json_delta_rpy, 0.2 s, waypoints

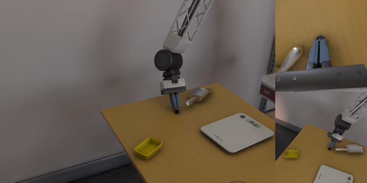R 700 -40 27, 12 57 -82, 98 -21 0, 2. Camera 1320 921 704, -37 -80 -47, -90 43 -1

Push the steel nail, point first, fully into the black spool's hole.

{"arm": {"position": {"x": 0.1, "y": 0.0, "z": 0.1}, "grip": 0.10}}
